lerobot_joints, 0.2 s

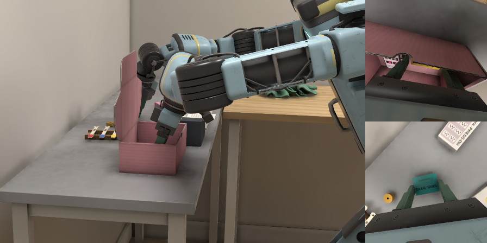R joints 96 42 -72 67 -124 72 55, 679 -406 802, 34 -19 -92, -49 -87 0, 59. L joints 105 20 -94 102 -125 83 -94, 521 41 812, 35 0 -94, -1 100 0, 84. Torso joints 389. Base. Camera 283 1466 1250, 12 -96 -24, -99 -13 2
{"right_j1.pos": 95.8, "right_j2.pos": 42.5, "right_j3.pos": -72.4, "right_j4.pos": 66.6, "right_j5.pos": -124.4, "right_j6.pos": 71.8, "right_j7.pos": 55.3, "right_grip.pos": 53, "left_j1.pos": 104.9, "left_j2.pos": 20.3, "left_j3.pos": -93.7, "left_j4.pos": 102.0, "left_j5.pos": -124.6, "left_j6.pos": 82.6, "left_j7.pos": -94.4, "left_grip.pos": 76, "t1.pos": 388.6, "forward.pos": 0.0, "left.pos": 0.0, "turn_left.pos": 0.0}

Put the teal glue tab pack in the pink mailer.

{"right_j1.pos": 98.0, "right_j2.pos": 44.9, "right_j3.pos": -71.5, "right_j4.pos": 72.4, "right_j5.pos": -123.4, "right_j6.pos": 76.4, "right_j7.pos": 56.3, "right_grip.pos": 50, "left_j1.pos": 107.8, "left_j2.pos": 21.1, "left_j3.pos": -91.6, "left_j4.pos": 106.6, "left_j5.pos": -121.4, "left_j6.pos": 86.6, "left_j7.pos": -92.6, "left_grip.pos": 76, "t1.pos": 388.8, "forward.pos": 0.0, "left.pos": -0.1, "turn_left.pos": 0.0}
